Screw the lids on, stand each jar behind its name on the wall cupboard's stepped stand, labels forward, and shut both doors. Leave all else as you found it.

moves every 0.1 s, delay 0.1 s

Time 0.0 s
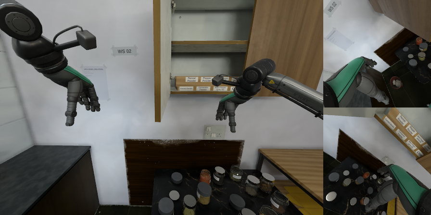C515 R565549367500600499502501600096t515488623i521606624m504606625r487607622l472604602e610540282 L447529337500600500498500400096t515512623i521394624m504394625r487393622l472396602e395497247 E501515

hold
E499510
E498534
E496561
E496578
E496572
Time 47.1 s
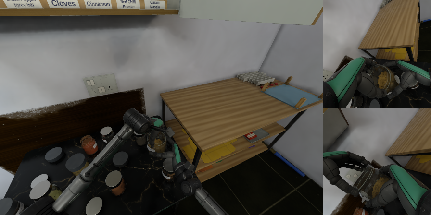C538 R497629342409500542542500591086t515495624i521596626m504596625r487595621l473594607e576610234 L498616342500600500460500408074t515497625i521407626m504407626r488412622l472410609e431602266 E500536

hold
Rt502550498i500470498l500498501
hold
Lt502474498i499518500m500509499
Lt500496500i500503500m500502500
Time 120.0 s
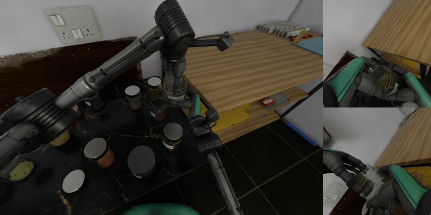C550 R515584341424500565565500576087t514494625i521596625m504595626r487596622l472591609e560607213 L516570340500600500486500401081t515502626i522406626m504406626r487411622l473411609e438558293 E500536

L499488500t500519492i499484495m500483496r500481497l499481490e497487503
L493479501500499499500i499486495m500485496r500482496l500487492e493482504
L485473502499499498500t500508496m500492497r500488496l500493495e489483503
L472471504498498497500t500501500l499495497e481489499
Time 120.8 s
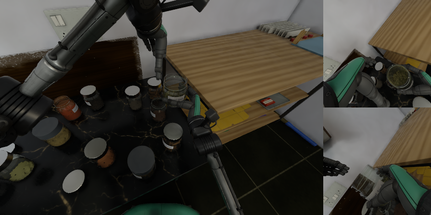C550 R515584341424500565565500576087t514494624i521596625m504595626r488596622l472591609e560607213 L500556343506600498490499400096t515519619i521388620m504387621r487386617l472390598e425551293 E500536

L433509507497494496500
L433513505497493497500
L434515505497493497500
Rt503549499r500493501 L434517504498493498500e462503466
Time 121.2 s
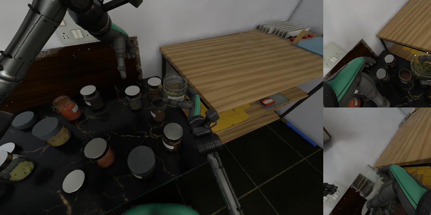C550 R515584341424500565565500576087t514494624i521596625m504595626r488596622l472591609e560607213 L472559346513599495499495400096t515520619i521387621m504386621r487386617l472390597e407555282 E500536

L434518504498492499500
L434518503498492500500
L435519503498492501500
L436519502498492501500
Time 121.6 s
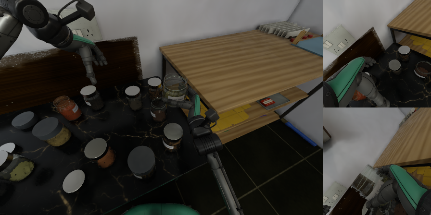C550 R515584341424500565565500576087t514494624i521596625m504595626r488596622l472591609e560607213 L445566348516598493509491401096t515520619i521387621m504386621r487386617l472390597e392557268 E500536

L436519502498491501500
L436519501498491502500
L436520501499491503500
L436520500499492503500
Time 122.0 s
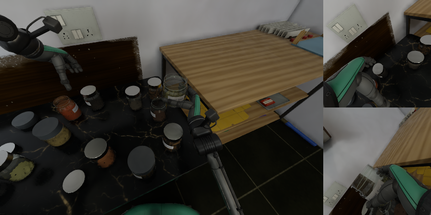C550 R515584341424500565565500576087t514494624i521596625m504595626r488596622l472591609e560607213 L418575349515598492521488403096t515520619i521387621m504386621r487386617l472390597e384555256 E500536

L436520499499492503500
L436520499500491503500
L436521498500491504500
L436521496500491504500
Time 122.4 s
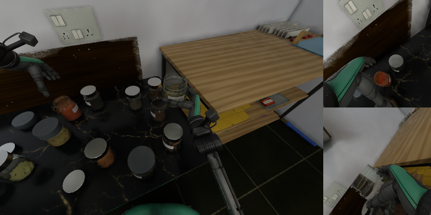C550 R515584341424500565565500576087t514494624i521596625m504595626r488596622l472591609e560607213 L392583349513599492533488406096t515520619i521387621m504386621r487386617l472390597e380552248 E500536

L436521495501491504500
L436521494502491504500
L437521493502492504500
L437521491502492505500
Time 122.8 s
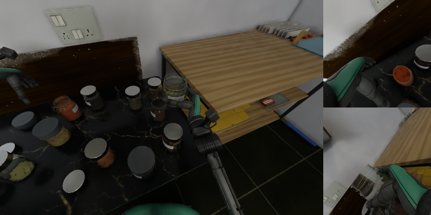C550 R515584341424500565565500576087t514494624i521596625m504595626r488596622l472591609e560607213 L365593348509599494545491411096t515520619i521387621m504386621r487386617l472390597e378551244 E500536

L439520491502491505500
L445519490503492504500
L454517491503493504500
Rt504549499i499470499l502500500 L466512493502495504500
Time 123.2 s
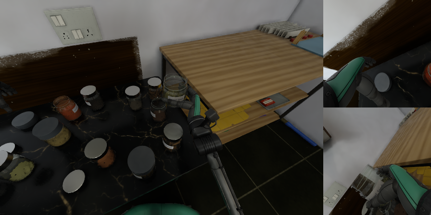C550 R515584341424500565565500576087t514494624i521596625m504595626r488596622l472591609e560607213 L339601344504600498556496417096t515520619i521387621m504386621r487386617l472390597e379553245 E500536

L479507496501496503500
L490503498501498501500
hold
hold
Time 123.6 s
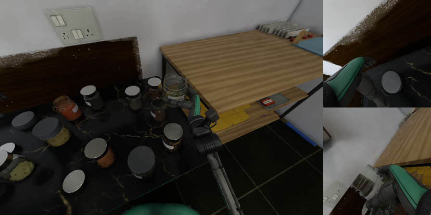C550 R515584341424500565565500576087t516494625i521596625m504595626r488596622l473591608e560607213 L329605342501600500560499420096t515520619i521387621m504386621r487386617l472390597e380554246 E500536

hold
hold
Rt501549499l501500500 L501506501
L501514502
L501525502
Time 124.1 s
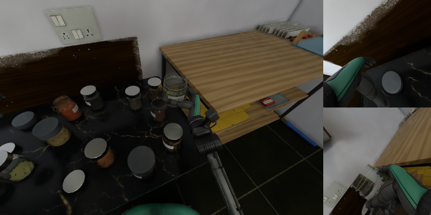C550 R515584341424500565565500576087t516494625i521596625m504595626r487596622l473591608e560607213 L329606342500600500560500420096t515520619i521387621m504386621r487386617l472390597e380554246 E500536

L501534502500500501500
L501540502
L501541502
L500537501
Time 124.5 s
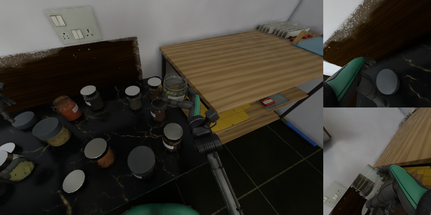C550 R515584341424500565565500576087t515494625i521596625m504595626r487596622l473591608e560607213 L329619343500600500560500420096t515520619i521387621m504386621r487386617l472390597e383559249 E500536

L500532500
L500522499
L500513499
Rt500548499i500470499l501501500
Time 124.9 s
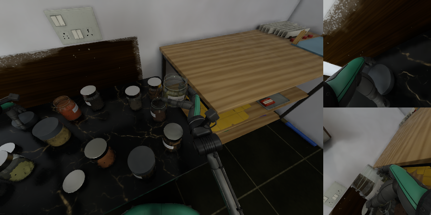C550 R515584341424500565565500576087t515494625i521596625m504595626r487596622l473591608e560607213 L329632343500600500560500420096t515520619i521387621m504386621r487386617l472390597e387564254 E500536

L501501500
hold
hold
Lt500496502i500505503m500503502r500502502l500503503
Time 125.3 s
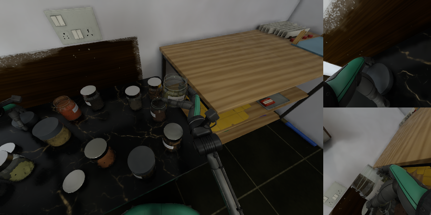C550 R515584341424500565565500576087t514494624i521596625m504595626r487596622l473591608e560607213 L329634344500600500560500420096t515520619i521387621m504386621r487386617l472390597e387565254 E500536

Lt500490505i500510505m500508504r500508504l500508506
Lt500487504i500515504m500512503r500512504l501510506
Lt500488503i500513502m500512502r500512502l501510506
Lt500491501i500509500m500511500r500511501
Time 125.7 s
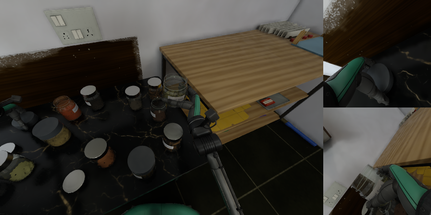C550 R515584341424500565565500576087t514494624i521596625m504595626r487596622l473591608e560607213 L329634344500600500560500420096t515511623i521398625m504394625r487394621l472397603e387565254 E500536

Lt500509497i500498500m500512500r500512500
Lt500502499i500505501m500501500r500506500l500504502
Lt501480503i500515502m500502501
Lt501458502i500526500m500508500r500501500l500504502
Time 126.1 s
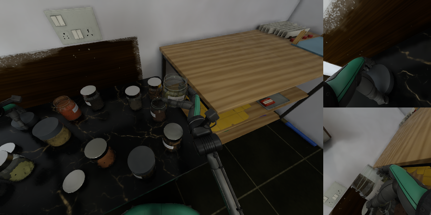C550 R515584341424500565565500576087t514494624i521596625m504595626r487596622l473592608e560607213 L329634344500600500560500420092t515512622i521403625m504406625r487408622l472403606e387565254 E500536

Lt501456500i499527499m500512500
Lt502456500i499534497m500518498r500503500l500502501
Lt502454500r500507500l500506501
Lm501518498
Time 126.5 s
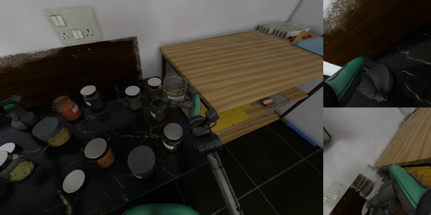C550 R515584341424500565565500576087t514494624i521596625m504595626r487596622l473592608e560607213 L329633344500600500560500420084t515505624i522406625m503406625r487410622l472408608e387565254 E500536

Lt503452499r501506500
hold
R501499499 L500498500
R506498497 L500494500
R512497495500500499500 L501487500
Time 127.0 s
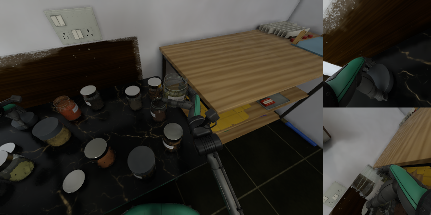C550 R515584341424500565565500576087t514494624i521596625m504595626r487596622l473591608e560607213 L329633344500600500560500420084t515505625i522406625m504406625r488411622l472413609e387565254 E500536

R519497494t502548499l500501500 L503476500500501500500e489489489
R522498493 L507465501
R521500494 L516457502500503500500
R517501496l500498501 L525454504500505500500
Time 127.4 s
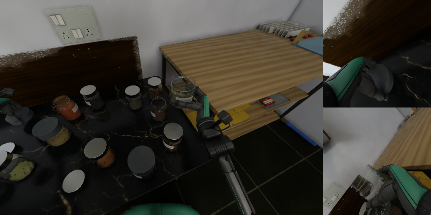C550 R523584338424500565565500576087t515494625i521596625m504595626r487596622l472592608e567606211 L331622344499600500559500420084t515505625i522406625m504406625r488411622l472413609e383561250 E500536

R510501498l500495502 L536455505500508500500
L545459506500509499500
Rl501498501 L552464505500511499500t502453499i498534496
L556469504500511499500
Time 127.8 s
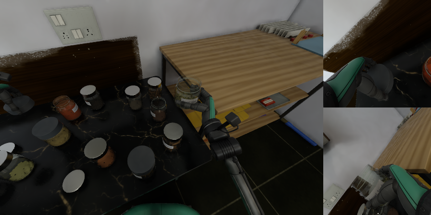C550 R526584337424500565565500576087t515494625i521596625m504595626r487596622l472590609e571605209 L347605346499600500550501414084t515505625i522406625m504406625r488411622l472413609e378553242 E500536

L560473502500512499500
L561476501500512499500
L562479499499512500500
L562482497499512500500
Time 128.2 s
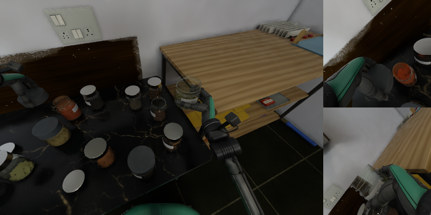C550 R526584337424500565565500576087t515494625i521596625m504595626r487596622l472590609e571605209 L371594346499600500535500406084t516505625i522406625m504406625r488411622l472413609e376547238 E500536

L563483495500512499500
L563485493500512499500
L563486491500513499500e501501504
L563487489500513499500
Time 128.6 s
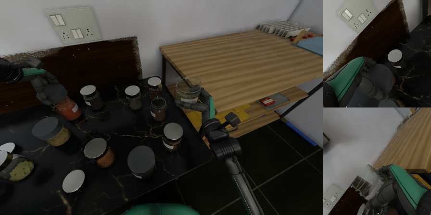C550 R526584337424500565565500576087t515494625i521596625m504595626r487596622l472590609e571605209 L397588344499600500519500402084t516505625i522406625m504406625r488411622l472413609e376547238 E500536

L562487487500513499500
Rt500547499l501500500 L562488486500513499500
L562488484500513500500t502454500i498534497
L561489482500513500500
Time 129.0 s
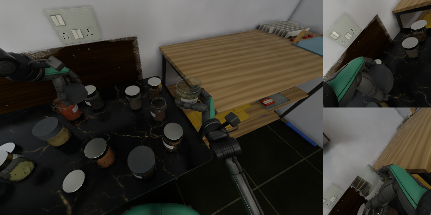C550 R526584337424500565565500576087t515494624i521596625m504595626r487596622l472590609e571605209 L423583338500600501501501400084t516505625i522406625m504406625r488411622l472413609e377550242 E500536

L561489481500514500500
L560489480499514499500
L560488478499515499500
L558489478499514499500
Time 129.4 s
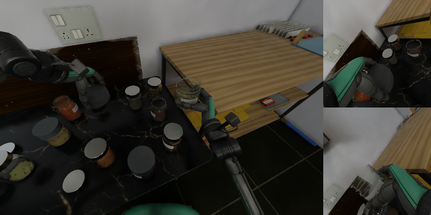C550 R526584337424500565565500576087t514494624i521596625m504595626r487596622l472591609e571605209 L448578330500600500481500402085t516506625i522406625m504406625r488412622l472413609e382557251 E500536

L552490479500513500500t500454500
L545491482500511500500
L533493487500508499500
L521496491499505499500
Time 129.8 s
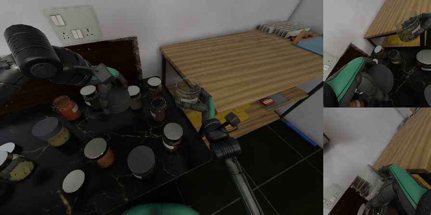C550 R526584337424500565565500576087t514494624i521596625m504595626r487596622l472591609e571605209 L469574322500600501464500407085t516506625i522406625m504406625r488412622l472413609e391563262 E500536

L510498495
L503499498500501500500
L500499500
hold
hold
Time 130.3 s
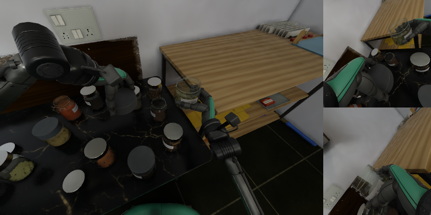C550 R526584337424500565565500576087t514494624i521596625m504595626r487596622l472591609e571605209 L472573320500600500461500408085t516506625i522406625m504406625r488412622l472413609e394564265 E500536

Lt499455500i498535497m501517499
R500498499
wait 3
R500496500 L500497499e498496498
R500490499e492493498 L500491499e500492497
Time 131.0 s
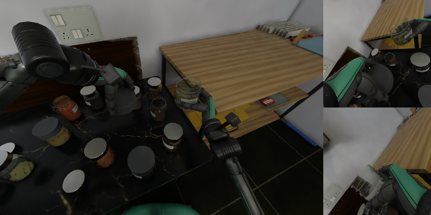C550 R526584337424500565565500576087t514494624i521596625m504595626r487596622l472591609e571605209 L472573320500600500461500408085t515506624i521406625m504406625r487412622l472413609e394564265 E500536

R500481499501500501500e486486496 L500482499501500500500e502486495
R500474498e484480496 L500475498e504481494
R500469499e486477498 L500470498501500500500e505477495
R500472499e489477498 L500473499e505478495
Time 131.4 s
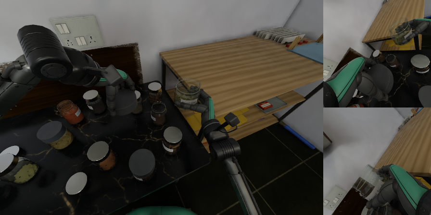C548 R526584340424499565565499576087t514494624i521596625m504595626r487596622l472591609e567607211 L472573323500600501461501408085t515506624i521406625m504406625r487412622l472413609e395565267 E500536

R500476500e491478498 L500476500e504479495
R501479500e492478498 L500479501e503479494
R500479500e493478498 L500480500t500456501e503479494
R500480500e494478498 L500481499e503480493
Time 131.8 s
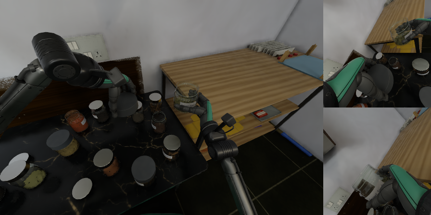C545 R526584345424499565565499576087t514494624i521596625m504595626r487596622l472591609e563609216 L472574329500600501461501408085t515506624i521406625m504406625r487412622l472413609e397568271 E500536

R500480500e494478498 L500481499e503480494
R500480500e493478498 L500480500e503480495
R500481500t502546500i500469499r500493501e492478498 L500481501e504481495
R500484500e492478497 L500484500499500500500e504482494
